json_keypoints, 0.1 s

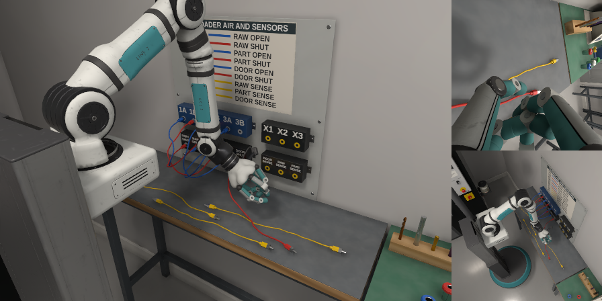R 492 -228 1004, 23 -68 -70, -90 -42 11, 21, tips 0 -14 145, -14 4 120, 15 22 108, -8 11 147, 20 7 92. Base. Camera -322 -642 1646, 73 51 -46, 56 -83 -4
{"arm": {"points": [463.8, -146.5, 1087.7, 510.0, -219.6, 1002.0, 473.3, -236.6, 1006.4], "thumb": [0.0, -13.8, 145.1], "index": [-13.7, 3.8, 120.4], "middle": [15.5, 22.2, 108.2], "ring": [-8.2, 11.5, 146.7], "little": [20.0, 6.7, 91.7]}, "base": [0.0, 0.0, 0.000]}

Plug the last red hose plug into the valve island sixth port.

{"arm": {"points": [466.2, -161.7, 1075.3, 496.9, -242.3, 989.4, 458.2, -253.3, 995.5], "thumb": [0.0, -13.3, 144.9], "index": [-15.0, 4.8, 118.4], "middle": [15.5, 22.3, 108.1], "ring": [-8.1, 11.4, 146.7], "little": [20.1, 6.8, 93.3]}}
